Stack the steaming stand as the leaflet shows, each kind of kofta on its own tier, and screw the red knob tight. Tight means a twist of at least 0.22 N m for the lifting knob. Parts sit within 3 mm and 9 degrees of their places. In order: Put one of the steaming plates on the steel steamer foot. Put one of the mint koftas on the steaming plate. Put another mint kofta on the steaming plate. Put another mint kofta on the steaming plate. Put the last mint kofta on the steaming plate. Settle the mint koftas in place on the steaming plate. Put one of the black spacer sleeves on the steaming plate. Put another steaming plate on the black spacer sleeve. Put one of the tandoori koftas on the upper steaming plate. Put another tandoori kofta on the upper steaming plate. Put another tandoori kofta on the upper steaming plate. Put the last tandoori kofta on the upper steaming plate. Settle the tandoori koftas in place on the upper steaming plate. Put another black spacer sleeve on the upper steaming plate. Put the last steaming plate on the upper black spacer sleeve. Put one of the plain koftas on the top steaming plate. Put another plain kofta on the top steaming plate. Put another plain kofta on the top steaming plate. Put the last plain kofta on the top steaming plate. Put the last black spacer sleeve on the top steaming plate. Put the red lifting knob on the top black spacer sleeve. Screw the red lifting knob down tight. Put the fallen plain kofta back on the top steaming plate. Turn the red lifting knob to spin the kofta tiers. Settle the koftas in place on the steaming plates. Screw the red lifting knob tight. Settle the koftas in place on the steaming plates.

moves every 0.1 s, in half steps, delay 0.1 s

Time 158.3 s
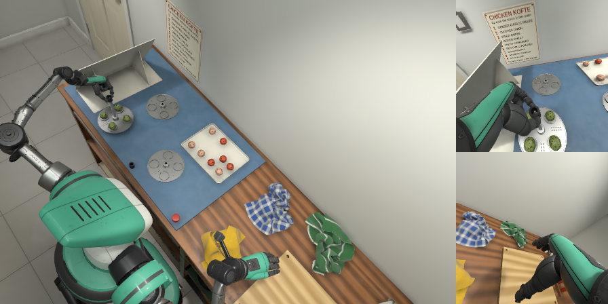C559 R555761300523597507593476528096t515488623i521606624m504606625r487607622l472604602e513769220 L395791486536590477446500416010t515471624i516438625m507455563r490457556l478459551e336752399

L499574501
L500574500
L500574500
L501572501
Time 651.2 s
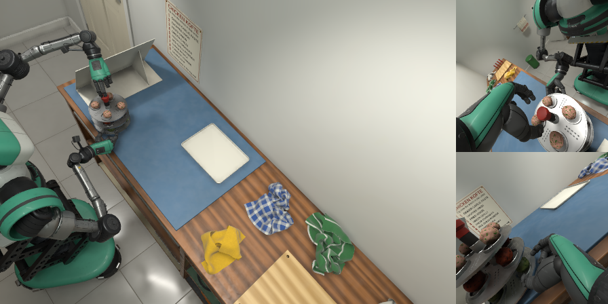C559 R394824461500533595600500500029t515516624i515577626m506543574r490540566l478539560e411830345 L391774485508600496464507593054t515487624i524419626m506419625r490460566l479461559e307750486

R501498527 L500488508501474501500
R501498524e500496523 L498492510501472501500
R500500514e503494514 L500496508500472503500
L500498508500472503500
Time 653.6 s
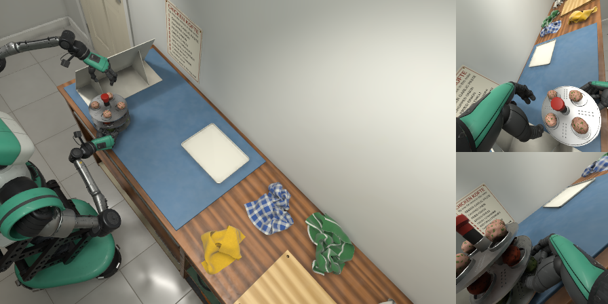C559 R395824467500533595600499500029t515516624i515577626m506543574r490540566l478539560e410829350 L391774496501600501400501505054t515487624i524419626m506419625r490460566l479461559e287745485

L500504508499472501500
L500504508500474500500e494486494
L500502506500478500500
L500500503500482500500
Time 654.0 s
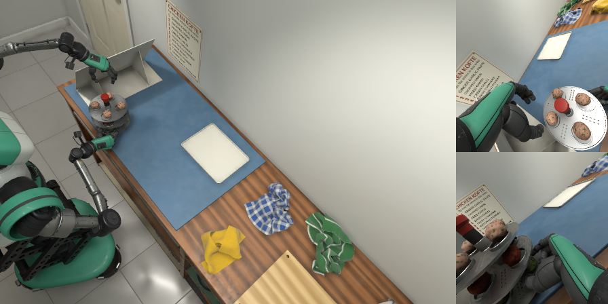C559 R395824467500533595600499500029t515516624i515577626m506543574r490540566l478539560e410829350 L391774498500600500401500486054t515487624i524419626m506419625r490460566l479461559e285743484

hold
L500500503501496501500
hold
hold
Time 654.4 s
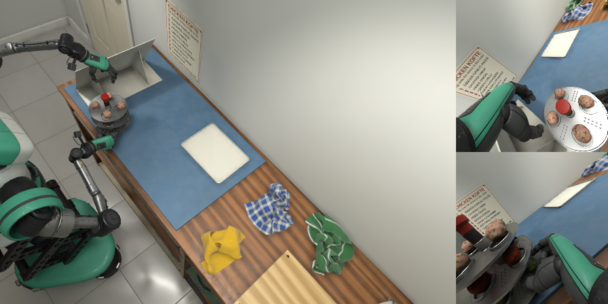C559 R395824467500533595600499500029t515516624i515577626m506543574r490540566l478539560e410829350 L391775499499600500402499480054t515487624i524419626m506419625r490460566l479461559e285742484

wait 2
R500500500
R501502501
hold
R501500501
hold
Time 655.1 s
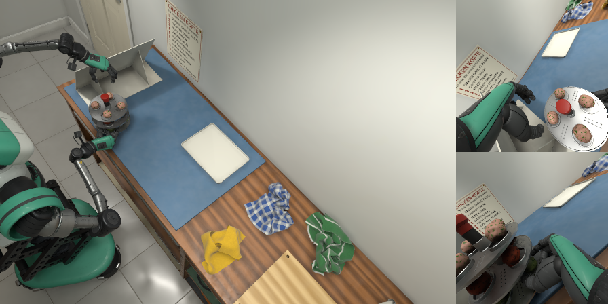C559 R395824467500533595600499500029t515516624i515577626m506543574r490540566l478539560e410829350 L391775499499600500402499480054t515487624i524419626m506419625r490460566l479461559e285742484

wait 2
Rt500505500i500495500
hold
Rt500505500i500494500
Rt500504500i500494500
Rt500504500i500494500
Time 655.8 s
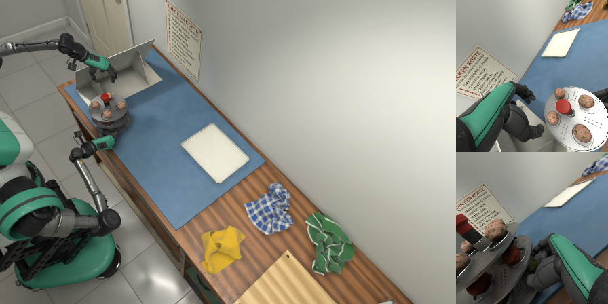C559 R395824467500533595600499500022t515521624i515571626m506543574r490540566l478539560e410829350 L391775499499600500402499480054t515487624i524419626m506419625r490460566l479461559e285742484

Rt500499500i500497500
Rt500503500i500496499m500500499r500500499l501500499
Rm500500498r500501498l501500498
Rt500506499i500495499m500500497r500500497l501500497
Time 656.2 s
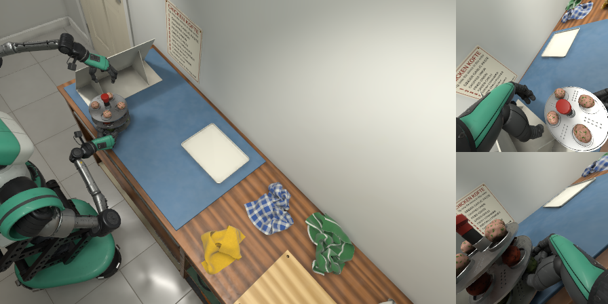C559 R395824467500533595600499500020t515521625i515569626m506543573r490540565l479539559e410829350 L391775499499600500402499480054t515487624i524419626m506419625r490460566l479461559e285742484

Rm500500497r500500497
Rr500501498
Rt500504499
hold
hold
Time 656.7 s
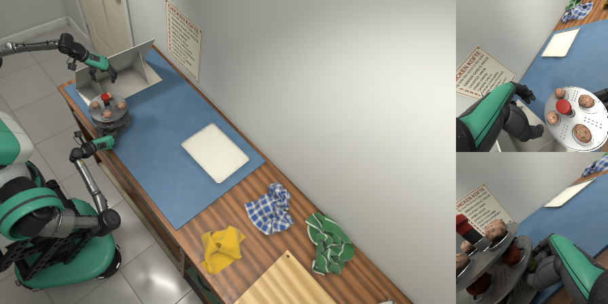C559 R395824467500533595600499500020t515522624i515569626m506543570r490541562l479539557e410829350 L391775499499600500402499480054t515487624i524419626m506419625r490460566l479461559e285742484

Lt500502501i499497501m500504499
Lt500509501i497489501m499520490
Lt500518500i495482500m499534470
Lt500521498i494482498m500531460
Lt500516498i494487497m501517462
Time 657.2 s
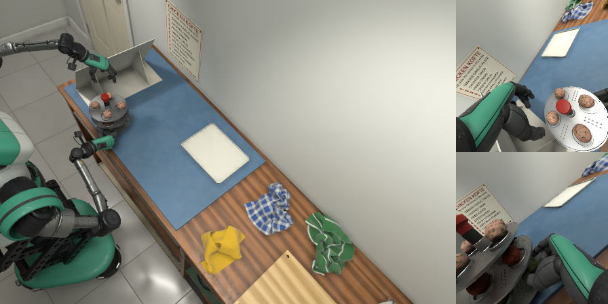C559 R395824467500533595600499500020t515522624i515569626m506543570r490541562l479539557e410829350 L391775499499600500402499480057t515496625i521407627m505440613r490460566l479461559e285742484

Lm501505481
Lm500502493
Lm500500496
Lt500498501i500502501
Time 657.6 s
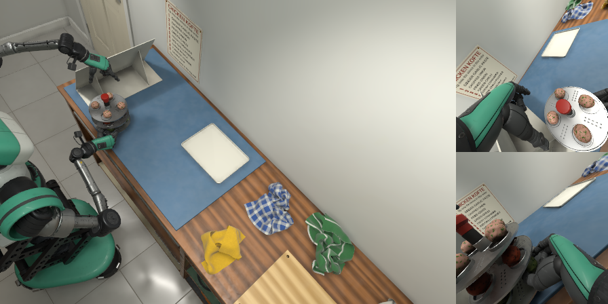C559 R395824467500533595600499500020t515522624i515569626m506543570r490541562l479539557e410829350 L391775499499600500402499480071t515512623i515395624m506457578r490460566l479461559e285742484

L500500497t500493501i500507501
R500498500 Lt500489501i500511501
L499502499t500486501i500512501
R499496501 L499506499i500513500
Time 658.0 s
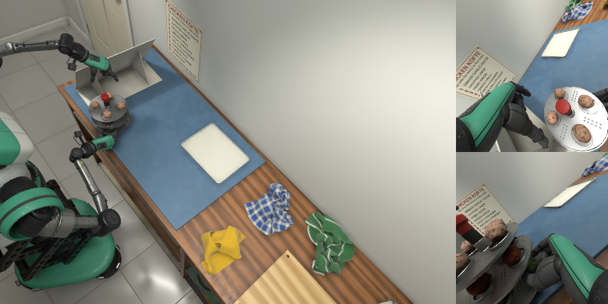C559 R395824467500533595600499500020t515522624i515569626m506543570r490541562l479539557e410829350 L391775498499600500402499480063t515507624i515402625m506456574r490460566l479461559e285742484

L500518497500498500500t500495499i500513500
R497496503 L500532494500496500500t500497498i500511500
R497498503 L499544493500496500500t500492499i500505500
R496500504 L499548493500496500500t500497500i500501500
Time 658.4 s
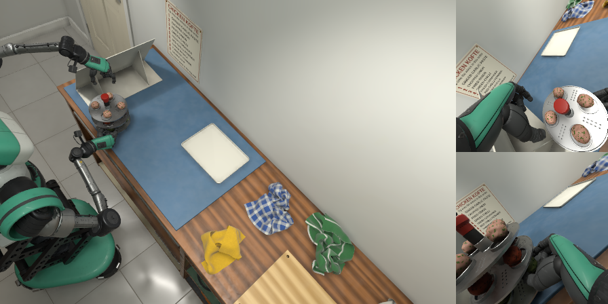C559 R395824467500533595600500500020t515522624i515569626m506543570r490541562l479539557e410829351 L391778498499600500402499479044t515496625i515418625m506456574r490460566l479461559e285743484

L499550496t500497500i500505500m500500498r500500499l500500499
R499502501 L500550497t500499500i500501500m501500500r500500501l500500501e494510503
L500550497t500496500m500500501
R500502500 L500548500500498500500t500495500m500500501r500500501l500500501
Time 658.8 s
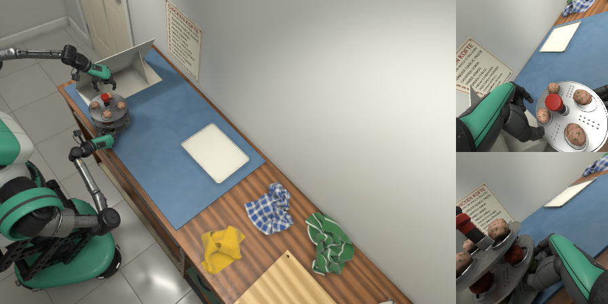C559 R394824468500533595600499500020t515522624i515569626m506543570r490541562l479539557e410829352 L391788497499600500403499477036t515491624i515422625m506456573r490460565l478461559e283746485

L500544500t500498500i500503500r500500499l500500499
L500538500t500498500m500500497r500500497l501500498
L499524499i500501500m500500499r499500500l501500500
Rt500503500i501496499m500500499l500501499 Li500498500m500500501r500500501
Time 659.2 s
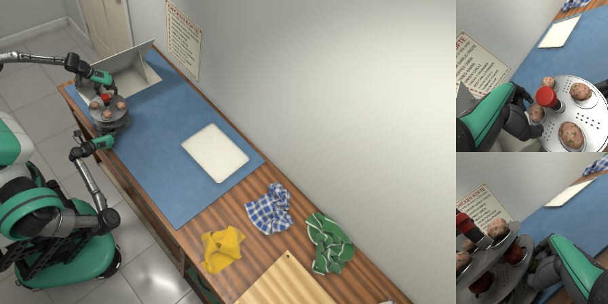C559 R394824468500533595600499500020t515522624i515569626m506543570r490541562l479539557e410829352 L391797497499600500403499476032t515487624i515423625m506456574r490460565l478461559e283748486

Rt500501500i500499500l500500499 Lt500499500m500500502l500500501
Rt500499500i500501500m500500501l500499500 Lm500500501
Rt500499500i500502500m500500501l500499501
Rt500498500i500502500
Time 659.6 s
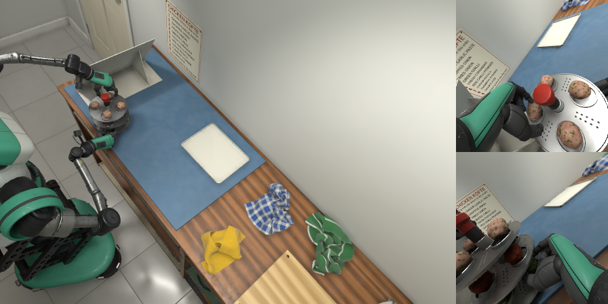C559 R394824468500533595600499500021t515521624i515570626m507543569r490541562l479539556e410829352 L391799497499600500403499476032t515486624i515421625m506456574r490460566l479461560e283749486

Rt500498500i500502500
Rt500495500i500506500r500500501
Rt500496500i500507500m500500502r500500502l500500502
Rt500498500i500505500m500500503
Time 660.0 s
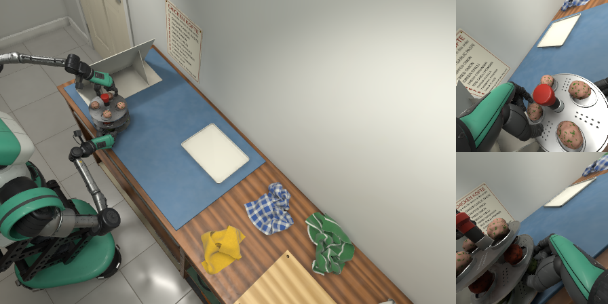C559 R394824468500533595600499500025t515518624i515573626m507543570r490541562l479539557e410829352 L391799497499600500403499476032t515486624i515421625m506457574r490460566l479461560e283749486

Rr500500502
Rm500500502l500500501
Rr500499501
Rr500499501
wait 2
R499500484
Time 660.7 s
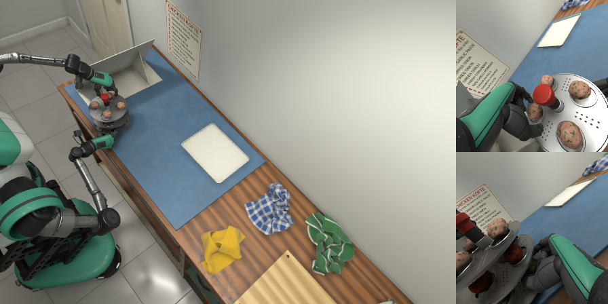C559 R394824468500533595600499500029t515516624i515578626m507543574r490540565l478539559e410829352 L391799497499600500403499476032t515486624i515421625m506457574r490460566l479461560e283749486

R499500467 L500500500
R500500450
R500498448 L501500499
R498494449501500501500e514496459
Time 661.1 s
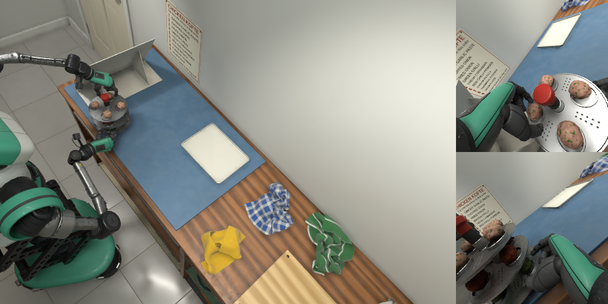C559 R394824463500533595600500500029t515516624i515578626m507543574r490540566l478539559e411830347 L391799497499600500403499476032t515486624i515421625m506457574r490460566l479461560e283749486

R498486455503500500500 L501500501
R496472467506500500500
R493458484508500500500 L500500500
R492450500511500500500
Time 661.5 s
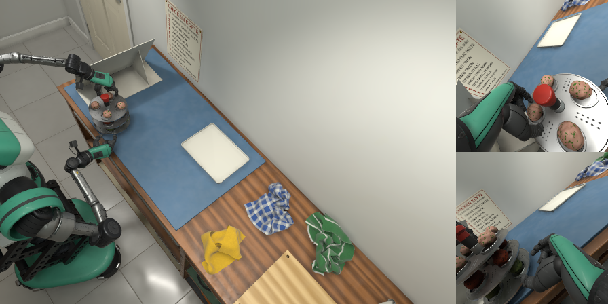C559 R394822453500531595600500500029t515516624i515578626m507543574r490540566l478539559e413829340 L391799497499600500403499476032t515486624i515421625m506457574r490460566l479461560e283749486

R491450511510500499500e501496524
R495464527507500499500e499494537
R498478541e495496544
R499492551501500501500e491500545
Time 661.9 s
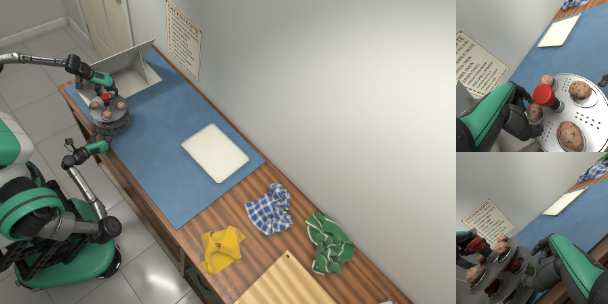C559 R392812455500525597600499500029t515516624i515578626m507543574r490540566l478539559e413829344 L391799497499600500403499476032t515486624i515421625m506457574r490460566l479461560e283749486

R500498552e489498544
R500500547e489496538
R499498540
R500498523
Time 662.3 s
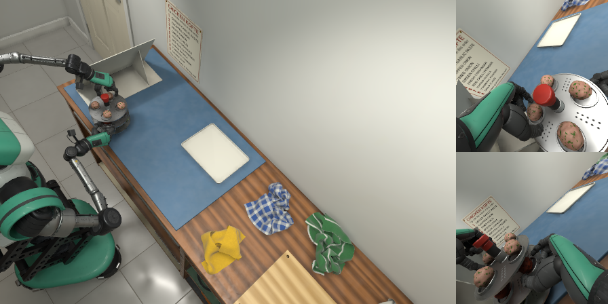C559 R392811466500524597600500500029t515516624i515578626m507543574r490540566l478539559e411828352 L391799497499600500403499476032t515486624i515421625m506457574r490460566l479461560e283749486

hold
R500500500
Lt500497500i500503500
Lt500495500i500505500
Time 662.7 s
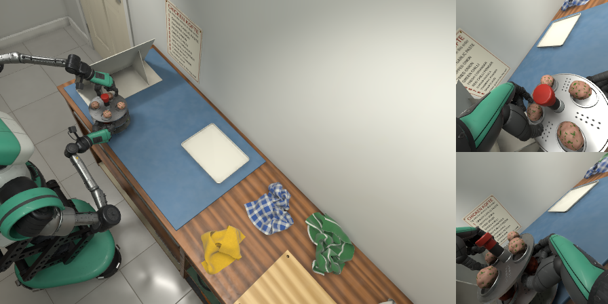C559 R392811469500524597600500500029t515516624i515578626m507543574r490540566l478539559e410828355 L391799497499600500403499476032t515486624i515421625m506457574r490460566l479461560e283749486

Lt500495500
Lt500495500i500505500
Lt500496500i500505500
Lt500496500i500505500
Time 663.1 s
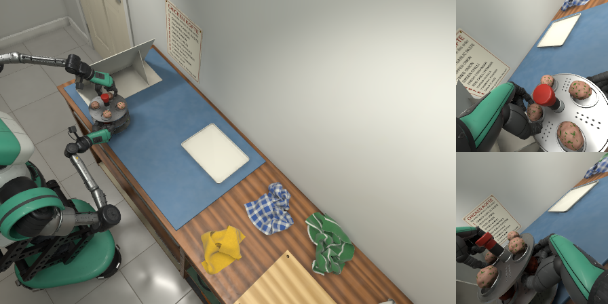C559 R392811469500524597600500500029t515516624i515578626m507543574r490540566l478539559e410828355 L391799497499600500403499476023t515480624i515427625m506457574r490460566l479461560e283749486

Lt500496500i500505500
Lt500499500i500502500
Lt500497499i500504499m500500498r500500498l500500498
Lt500495499i500506499m500500497r500500497
Li500505499m500500497l500500497
Lm500500497r500500498l500499498
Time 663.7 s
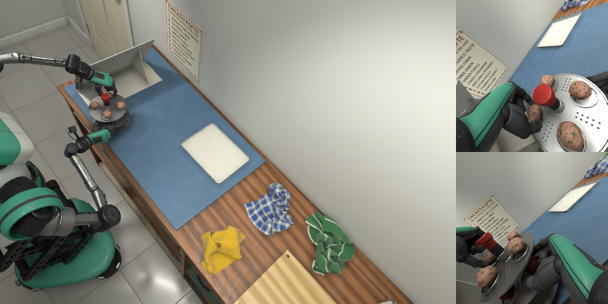C559 R392811469500524597600500500029t515516624i515578626m507543574r490540566l478539559e410828355 L391799497499600500403499476020t515479624i515430626m506457573r490460564l479461558e283749486

Lr500499498
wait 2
L500498500
R500500497 L500496500
hold
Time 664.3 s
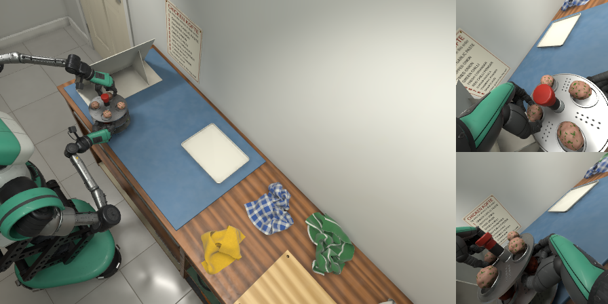C559 R392811469500524597600500500029t515516624i515578626m507543574r490540566l478539559e410828355 L391799497499600500403499476020t515479624i515430626m506457570r490459562l478460556e283749486

L500496500
L499498501
L498498504
hold
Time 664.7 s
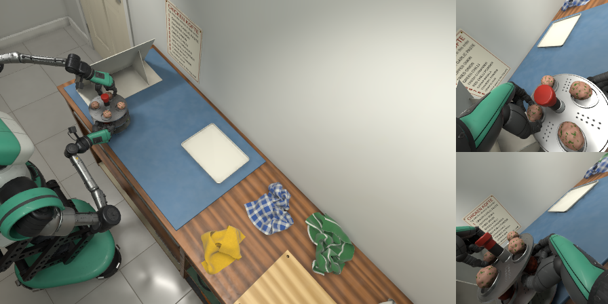C559 R392811468500524597600500500029t515516624i515578626m507543574r490540566l478539559e410828355 L391798497499600500403499476020t515479624i515430626m506457570r490459562l478460556e283749486

L498500504
hold
L499502501
hold
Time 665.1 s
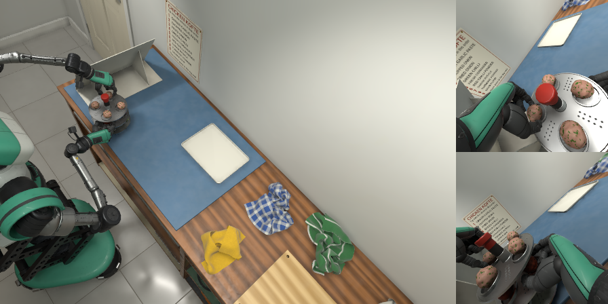C559 R392811468500524597600500500029t515516624i515578626m507543574r490540566l478539559e410828355 L391799498499600500403499476020t515479624i515430626m506457570r490459562l478460556e283749486

hold
L501500499
hold
hold
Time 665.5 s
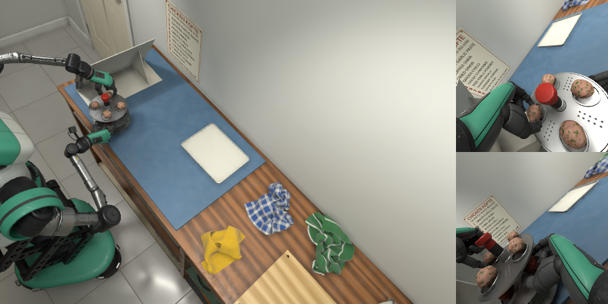C559 R392811468500524597600500500029t515516624i515578626m507543574r490540566l478539559e410828355 L391799498499600500403499476020t515479624i515430626m506457570r490459562l478460556e283749486

Rt500503500i500496500 Lt500496500i500503500
Rt500505500i500494500 Lt500499500i500501500
Rt500505500i500494500 Lt500501500i500499500
Rt500504500i500494500 Lt500502500
Rt500504500i500494500 Lt500502500i500498500
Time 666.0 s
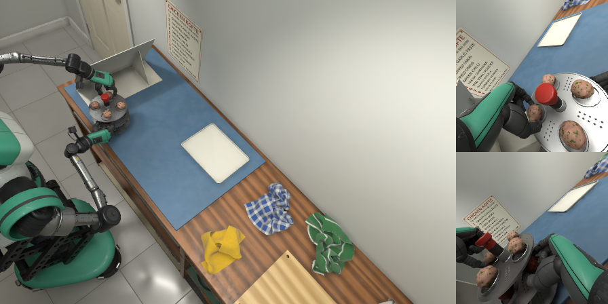C559 R392811468500524597600500500022t515521624i515572626m507543574r490540566l478539559e410828355 L391799498499600500403499476022t515480625i515429626m506457570r490459562l478460556e283749486

Rt500504500i500493500 Lt500503500i500497500
Rt500502500i500496499 Lt500505500i500493500m500500501r500500501
Rt500503499i500496498m500500498r500500498l501501499 Lt500505500i500493500m500500502r500500502l500500502
Rm500500497l501501498 Lm500500503r500501503
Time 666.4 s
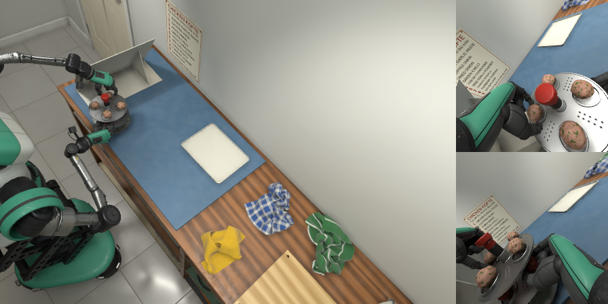C559 R392811468500524597600500500020t515521625i515569626m507543574r490540566l478539559e410828355 L391799498499600500403499476028t515484625i515424626m506457570r491459562l478460556e283749486

Rr500500497 Lm500500503
Ri501497500m500500497r500501498l500500498 Ll500500501
Lr500500501
Lm500500501l501501501
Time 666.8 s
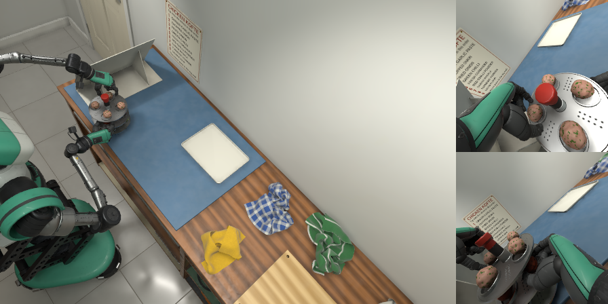C559 R392811468500524597600500500020t515521624i515569625m507543570r490541563l479540557e410828355 L391799498499600500403499476032t515486625i515421626m506457573r491460565l478460558e283749486

Ll501501501
hold
hold
R500498500 L499480499
L499460499
